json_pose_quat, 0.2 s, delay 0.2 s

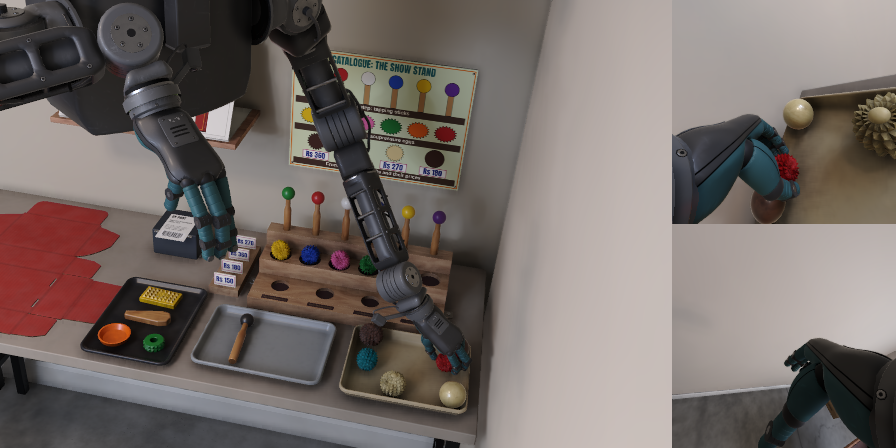R 422 -200 668, 0 0 -100, 100 0 0, 96, tips 15 -12 123, 21 106 124, 4 106 125, -13 107 122. L 369 452 41, -4 37 -93, -100 -10 0, 44, tips 16 -20 125, 21 -77 126, 4 -80 126, -10 -40 66. Base. Camera 1091 -641 1170, -60 60 -53, 68 73 7
{"right": {"position": [0.422, -0.200, 0.668], "rotation": [0.001, -0.707, -0.707, 0.000], "gripper": 0.096, "thumb": [0.015, -0.012, 0.123], "index": [0.021, 0.106, 0.124], "middle": [0.004, 0.106, 0.125], "ring": [-0.013, 0.107, 0.122]}, "left": {"position": [0.369, 0.452, 0.041], "rotation": [0.129, -0.727, 0.659, 0.141], "gripper": 0.044, "thumb": [0.016, -0.020, 0.125], "index": [0.021, -0.077, 0.126], "middle": [0.004, -0.080, 0.126], "ring": [-0.010, -0.040, 0.066]}, "base": [0.000, 0.000, 0.000]}

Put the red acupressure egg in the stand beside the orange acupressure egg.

{"right": {"position": [0.422, -0.201, 0.668]}, "left": {"position": [0.369, 0.452, 0.055], "gripper": 0.029, "thumb": [0.016, -0.024, 0.125], "index": [0.021, -0.075, 0.125], "middle": [0.004, -0.078, 0.126]}}
